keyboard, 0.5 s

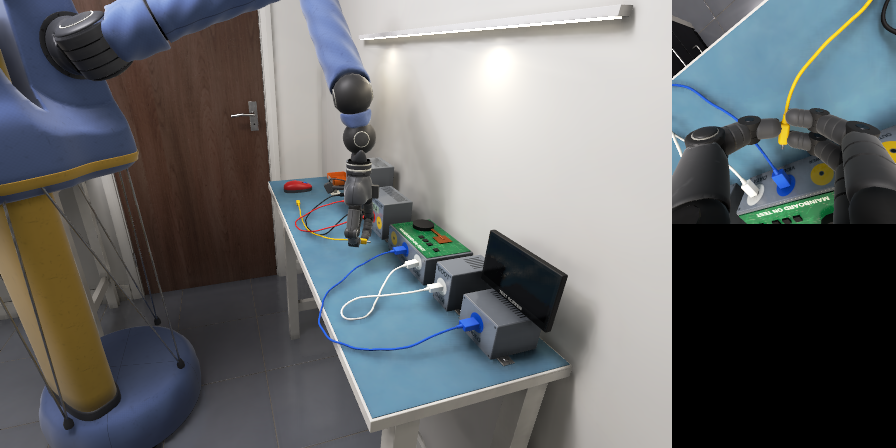R 57 440 844, 1 100 -9, 29 8 95, 4, tips 0 -14 158, 15 11 159, -15 14 160. Base. Camera 491, 0 42 91, 100 0 0

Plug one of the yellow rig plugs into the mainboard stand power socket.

> d42 f9 w17 k2 q26 j1 x4
